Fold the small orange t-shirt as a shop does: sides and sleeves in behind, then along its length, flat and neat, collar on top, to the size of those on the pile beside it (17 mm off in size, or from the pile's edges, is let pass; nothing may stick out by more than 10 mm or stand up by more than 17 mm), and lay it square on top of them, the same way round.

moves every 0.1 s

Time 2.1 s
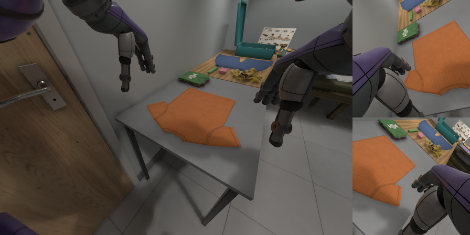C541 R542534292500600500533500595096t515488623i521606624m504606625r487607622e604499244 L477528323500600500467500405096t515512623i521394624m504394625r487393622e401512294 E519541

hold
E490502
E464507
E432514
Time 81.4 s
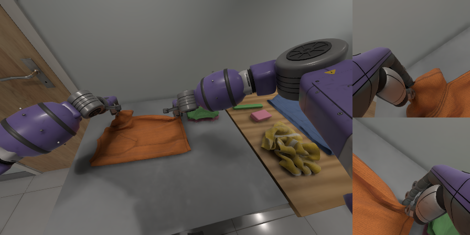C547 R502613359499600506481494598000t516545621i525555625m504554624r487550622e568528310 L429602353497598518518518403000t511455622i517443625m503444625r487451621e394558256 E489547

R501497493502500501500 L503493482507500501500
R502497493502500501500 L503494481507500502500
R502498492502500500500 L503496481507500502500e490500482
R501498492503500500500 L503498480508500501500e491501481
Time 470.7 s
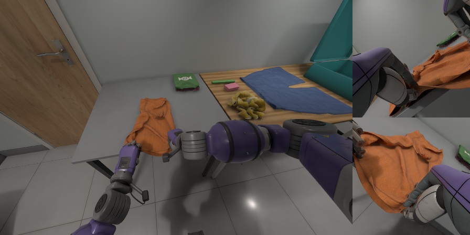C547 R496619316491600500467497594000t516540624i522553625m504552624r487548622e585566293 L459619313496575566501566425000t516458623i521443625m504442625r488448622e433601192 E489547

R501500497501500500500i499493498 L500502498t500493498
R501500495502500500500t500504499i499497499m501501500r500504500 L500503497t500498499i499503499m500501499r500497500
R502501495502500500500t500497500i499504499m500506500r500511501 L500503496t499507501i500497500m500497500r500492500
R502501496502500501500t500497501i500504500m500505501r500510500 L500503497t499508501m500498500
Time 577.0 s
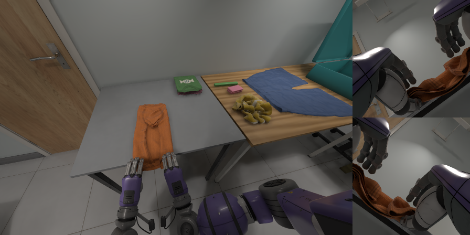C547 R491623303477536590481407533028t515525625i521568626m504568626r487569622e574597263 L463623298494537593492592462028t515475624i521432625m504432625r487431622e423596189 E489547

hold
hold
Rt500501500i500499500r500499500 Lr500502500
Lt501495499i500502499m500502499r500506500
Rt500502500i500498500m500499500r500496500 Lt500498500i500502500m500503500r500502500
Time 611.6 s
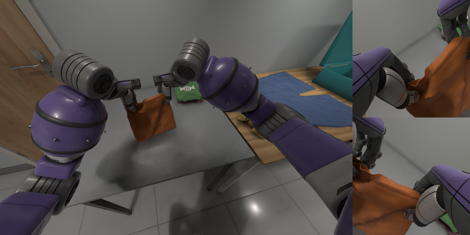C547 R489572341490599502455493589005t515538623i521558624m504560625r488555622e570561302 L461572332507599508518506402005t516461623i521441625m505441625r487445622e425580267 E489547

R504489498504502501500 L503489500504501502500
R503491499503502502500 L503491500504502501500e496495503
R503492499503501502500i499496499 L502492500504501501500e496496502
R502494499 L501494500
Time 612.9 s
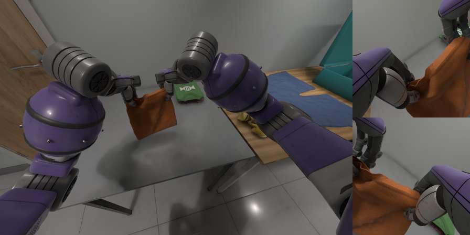C547 R491567341488599510458486589005t515539623i521558625m504560625r488554622e572560302 L462567332505599514515514402005t516461623i521441625m505441625r487445622e424578268 E489547

hold
hold
hold
R501499502501501500500 L501500502502500501500
R502499505503501501500 L501500505503500501500
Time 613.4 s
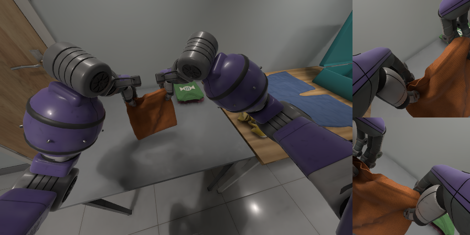C547 R491567341488599510458486590005t515539623i521558625m504560625r488554622e572560302 L462567333504599516515515402005t516461623i521441625m505441625r487445622e424578268 E489547

R503500509505501502500 L502500509505500502500
R504501512506501502500 L503500514507501502500
R505501516508501502500 L505500518508502502500
R506500519510501503500 L505501520510502503500
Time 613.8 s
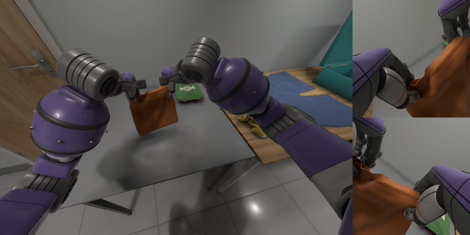C547 R493567347486597519460477588005t515539623i521558625m504560625r488554622e575561300 L463567339502597524513524404005t516461623i521441625m505441625r487445622e424578268 E489547

R506500521512501504500 L505500522512501503500
R506501521512502504500 L505501523512501503500
R506501522512502503500e510504493 L506501523512501503500
R506501522512501503500 L506501523512502503500
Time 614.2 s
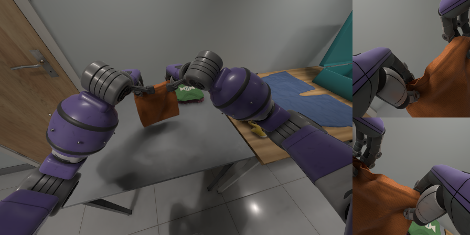C547 R495567356482591536463460584004t515539623i521558625m504560625r488554622e579564297 L466567349498592540510540409005t516461623i521441625m505441625r487445622e425580267 E489547

R505501521511501503500 L505501522511502503500
R505502519510501503500 L504501520510501502500
R504501519510501503500 L504501520510501502500
R504501519510501503500 L504501520510501502500
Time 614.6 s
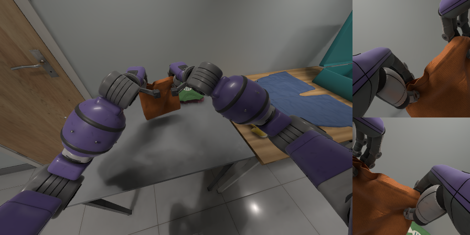C547 R497567366479584550466446577004t515539623i521558625m504560625r488554622e581567294 L468567359496584554506554416005t516461623i521441625m505441625r487445622e427581267 E489547

R504501520510502502500 L503501520510501503500
R503502520510502502500 L503501521510501503500
R503502521510501503500 L503502522511501502500e504501501
R504502522510501503500 L503503523511501502500e505501501
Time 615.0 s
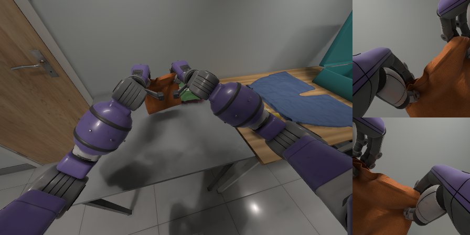C547 R498567374477576561469435570004t515540623i521558625m504559625r488554622e580570292 L469567367493576564503564424005t516461623i521441625m505441625r487445622e429582267 E489547

R503502521510501503500 L503502522510501502500e507501502
R503502520510501502500 L503502520510501502500e509502502
R503502518509501502500 L502502519509500502500e509502502
R503502517509500502500 L502502518508500501500
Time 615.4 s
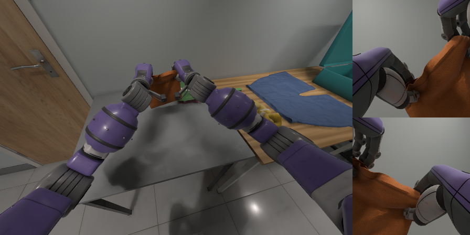C547 R500568384475565572473424559004t515540623i521558625m504559625r488554622e577574291 L470568378492565576500576435005t516461623i521441625m505441625r487445622e432582268 E489547

R502502515507500502500 L502501515508501501500
R502501512506501501500 L502502512506501501500
R501501508504501501500 L501502508504500501500
R501502505503500501500 L500501505503500501500
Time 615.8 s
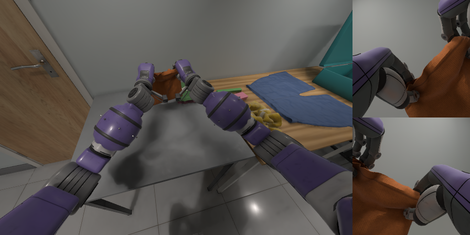C547 R501569390475558578475419552004t515540623i521558625m504559625r488554622e573578290 L471569384491558581498581442005t516461623i521441625m505441625r487445622e436583269 E489547

L500500502
L500500501
hold
hold
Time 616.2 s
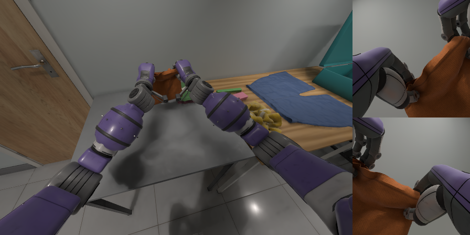C547 R501569390474556578475418551004t515540623i521558625m504559625r488554622e573578290 L471569384491557582498582443005t516461623i521441625m505441625r487445622e436583269 E489547

hold
hold
hold
hold
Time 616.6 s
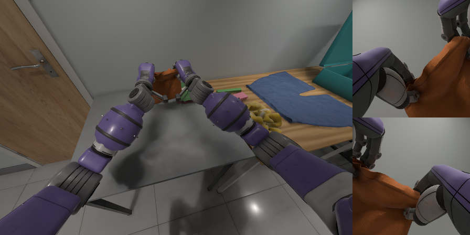C547 R501569390474556578475418551004t515540623i521558625m504559625r488554622e573578290 L471569384491557582498582443005t516461623i521441625m505441625r487445622e436583269 E489547

hold
hold
hold
B497499500
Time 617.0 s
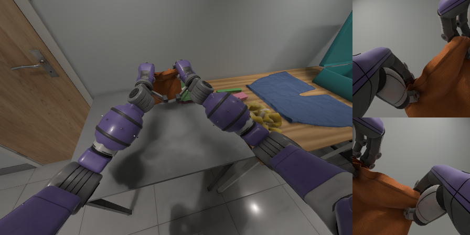C547 R501569390474556578475418551004t515540623i521558625m504559625r488554622e573578290 L471569384491557582498582443005t516461623i521441625m505441625r487445622e436583269 E489547

B487497500
B472495499
B458492498
B451490498
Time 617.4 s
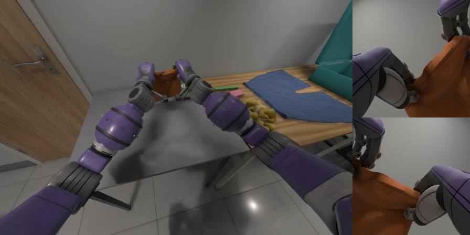C547 R501569390474557578475418551004t515540623i521558625m504559625r488554622e573578289 L471569384491557582498582443005t516461623i521441625m505441625r487445622e437583269 E489547

B452490499
B460492499
B474495499
hold
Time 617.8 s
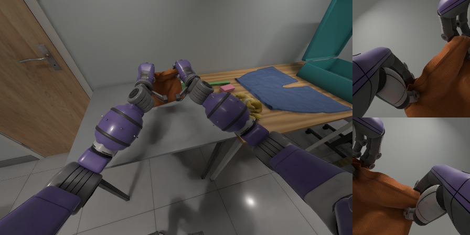C547 R500568390474556579475417551004t515540623i521558625m504559625r488554622e572578291 L471568385491556582498582443005t516461623i521441625m505441625r487445622e436583270 E489547

hold
hold
hold
hold
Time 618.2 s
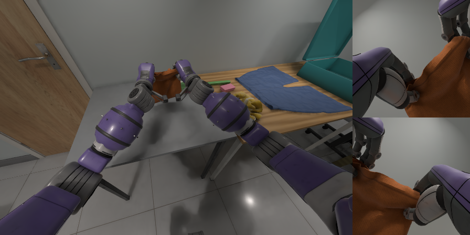C547 R501569390474556578475418551004t515540623i521558625m504559625r488554622e573578289 L471569384491557582498582443005t516461623i521441625m505441625r487445622e437583269 E489547

hold
hold
hold
hold
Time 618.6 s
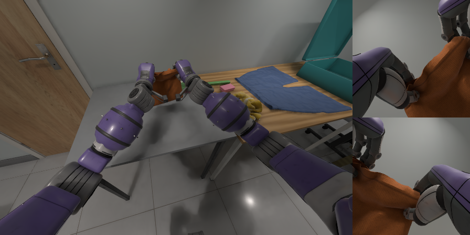C547 R501569390474556578475418551004t515540623i521558625m504559625r488554622e573578290 L471569384491557582498582443005t516461623i521441625m505441625r487445622e436583269 E489547

hold
hold
hold
hold
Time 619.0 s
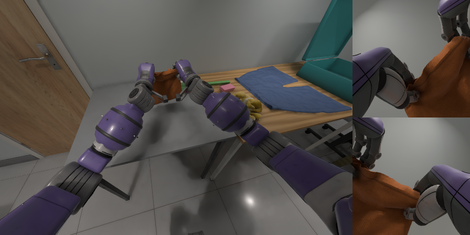C547 R501569390474556578475418551004t515540623i521558625m504559625r488554622e573578290 L471569384491557582498582443005t516461623i521441625m505441625r487445622e436583269 E489547

hold
hold
hold
hold
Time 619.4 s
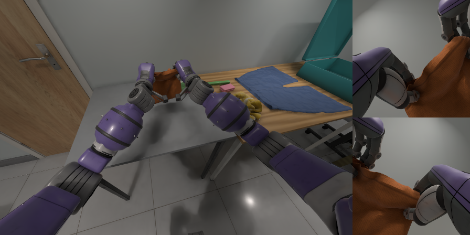C547 R501569390474556578475418551004t515540623i521558625m504559625r488554622e573578290 L471569384491557582498582443005t516461623i521441625m505441625r487445622e436583269 E489547

R498502501 L499502501
R497505502 L497505502500501500500
R494508503500501500500 L494509504
R492512504500502500500 L491512506500501500500
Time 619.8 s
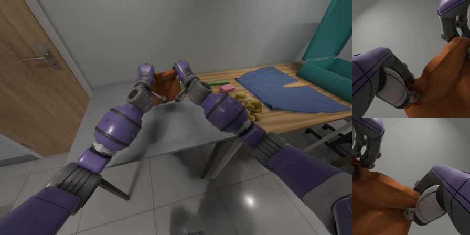C547 R499570391474556579475418551004t515540623i521558625m504559625r488554622e570579290 L470571385492557582497582443005t516461623i521441625m505441625r487445622e436583269 E489547

R490515505500502500500 L490514507500502500500
R490516505500502500500 L490516507500502500500
R490516505500502500500 L490517507500502500500
R490517504 L490517506
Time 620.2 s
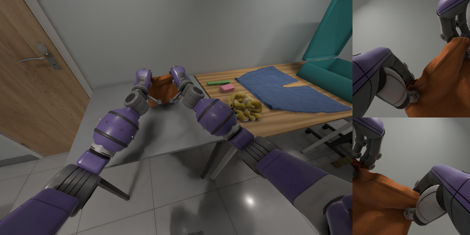C547 R496576393476557579476418552004t515540623i521558625m504559625r488554622e563583288 L466577388494557582496582443005t516461623i521441625m505441625r487445622e435584268 E489547

R492515503500501500500 L491514505500501500500
R494514502 L494513502
R497511498501501500500 L497512498
R499510493 L499511494
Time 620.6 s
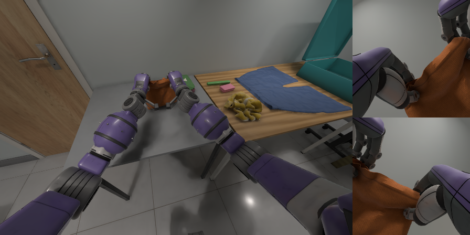C547 R493583394478556580477418552004t515540623i521558625m504559625r488554622e557587286 L463583389495557582495582443005t516461623i521441625m505441625r487445622e436585266 E489547

R501510488 L501509489
R502508485 L502508485
R503507483e510507489 L502508482e493509486
R503507482 L503507481
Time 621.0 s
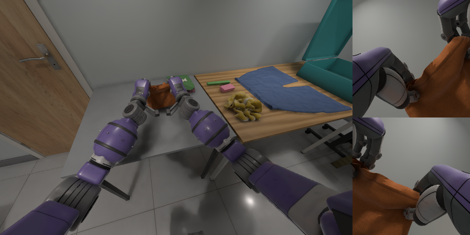C547 R493587388478556580477417552004t515540623i521558625m504559625r488554622e559590281 L463587383495557582495582443005t516461623i521441625m505441625r487445622e435589261 E489547

R504506480 L504505480
R505504478 L505504478
R505503476500499500500 L505503475
R506503475 L505503474500499500500
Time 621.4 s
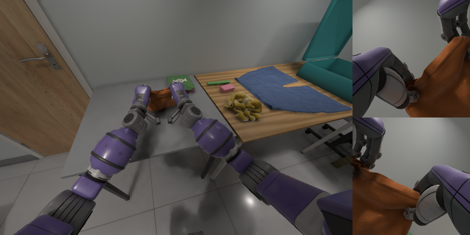C547 R495589378478556580477417552004t515540623i521558625m504559625r488554622e564594275 L465589374495557582495582443005t516461623i521441625m505441625r487445622e433593254 E489547

R505503475500499500500 L505503474
R505503476500499500500 L505503475500499500500
R505504478e514504485 L505505477e498508482
R505506478500499500500 L506507477500499500500e499508482
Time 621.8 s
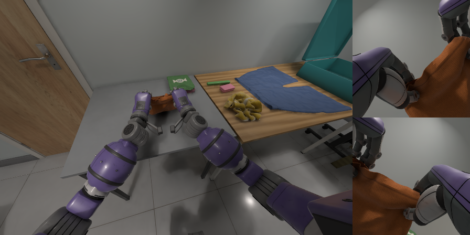C547 R497590368477556579476417551004t515540623i521558625m504559625r488554622e570597267 L467591363494557582496582443005t516461623i521441625m505441625r487445622e432598245 E489547

R505508479 L506507478e501508481
R505508479 L505508479500499500500e502507481
R505508480500499500500 L504509480
R504508483 L504508482
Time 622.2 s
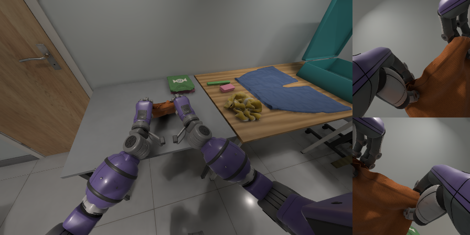C547 R499594359476556579476418551004t515540623i521558625m504559625r488554622e573599260 L470594354493557582497582443005t516461623i521441625m505441625r487445622e433601237 E489547

R503507488 L503506487
R501504493 L502504492
R500502497
hold
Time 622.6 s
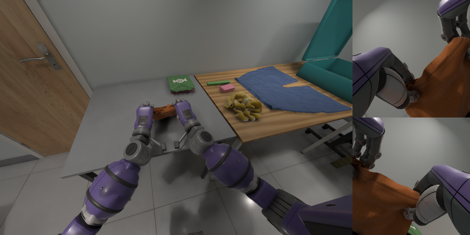C547 R500596355475556579476417551004t515540623i521558625m504559625r488554622e574600256 L470596350493557582497582443005t516461623i521441625m505441625r487445622e433602233 E489547

L500500500
hold
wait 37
R501501498 L501502497
R502504494 L502504494500499500500
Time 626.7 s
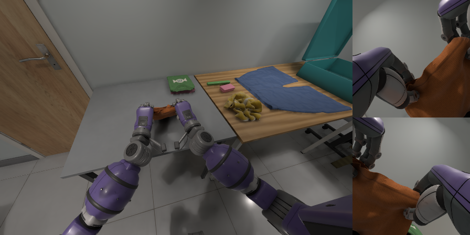C547 R500596354475556579476418551004t515540623i521558625m504559625r488554622e574600255 L471596349493557582497582443005t516461623i521441625m505441625r487445622e433602233 E489547

R503507490 L503507490
R503509486 L503509486
R504511483500499500500 L504512483
R505512483 L505513482e502504482
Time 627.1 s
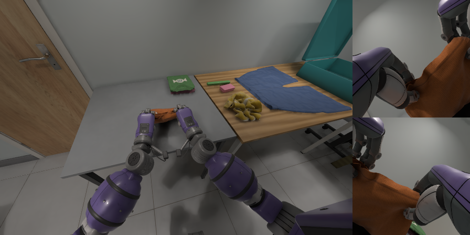C547 R502601348475556579475418551004t515540623i521558625m504559625r488554622e575601248 L472601342492557582498582443005t516461623i521441625m505441625r487445622e435604227 E489547

R505513483 L505513482e502503483
R504513484 L504512484e503502484
R504513486 L504513486e505502484
R503512487 L504513487501499500500e505502486
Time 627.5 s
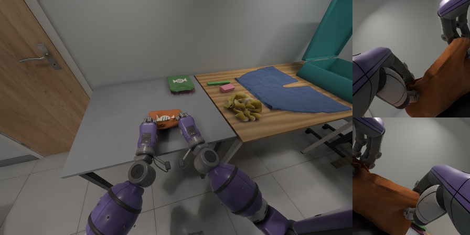C547 R504606342475556579475418551004t515540623i521558625m504559625r488554622e575603239 L474606336492557582497582443005t516461623i521441625m505441625r487445622e437605219 E489547

R503512488501499501500 L503513487e504502487
R503513488 L503513487501500500500
R503513488501500500500e491502479 L503512488501500501500
R503512489502500500500e492501481 L502512489502499501500
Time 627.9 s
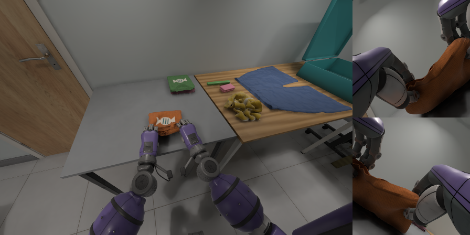C547 R505611337474555580475416549004t515540623i521558625m504559625r488554622e571604229 L475611330491555583497583445005t516461623i521441625m505441625r487445622e438606214 E489547

R503511491e495500486 L502511490
R502510491501500500500e501499491 L503510491501500500500
R502508492e507497497 L502508492501500500500
R502507493501500500500e510497501 L502507493501500500500
